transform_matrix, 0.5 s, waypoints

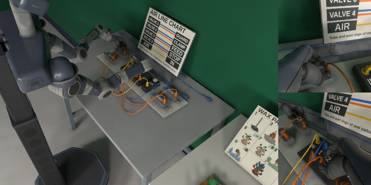R 601 114 928, -32 50 -80, 86 51 -2, 2, tips 16 35 123, 17 60 124, 6 46 63, -10 44 55, -22 42 51. L 656 335 927, 13 -57 -81, -98 -19 -2, 2, tips 16 -36 124, 16 -60 125, 7 -45 62, -10 -43 56, -22 -42 51. Base. Camera -66 -998 1980, 39 60 -70, 85 -53 1
right matrix: -0.401 0.857 -0.324 0.601 0.695 0.515 0.502 0.114 0.597 -0.024 -0.802 0.928; gripper: 0.002; thumb: 0.016 0.035 0.123; index: 0.017 0.060 0.124; middle: 0.006 0.046 0.063; ring: -0.010 0.044 0.055; little: -0.022 0.042 0.051
left matrix: 0.140 -0.982 0.126 0.656 -0.798 -0.187 -0.573 0.335 0.586 -0.020 -0.810 0.927; gripper: 0.002; thumb: 0.016 -0.036 0.124; index: 0.016 -0.060 0.125; middle: 0.007 -0.045 0.062; ring: -0.010 -0.043 0.056; little: -0.022 -0.042 0.051
base: 0.000 0.000 0.000

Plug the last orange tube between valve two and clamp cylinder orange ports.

right matrix: -0.400 0.857 -0.325 0.601 0.696 0.515 0.500 0.114 0.596 -0.026 -0.802 0.921; gripper: 0.000; thumb: 0.020 0.064 0.111; index: 0.021 0.033 0.112; ring: -0.011 0.043 0.055; little: -0.021 0.041 0.051
left matrix: 0.140 -0.982 0.123 0.656 -0.799 -0.186 -0.572 0.336 0.585 -0.018 -0.811 0.921; gripper: 0.000; thumb: 0.018 -0.061 0.113; index: 0.020 -0.034 0.113; middle: 0.007 -0.045 0.063; ring: -0.010 -0.043 0.055; little: -0.021 -0.041 0.051
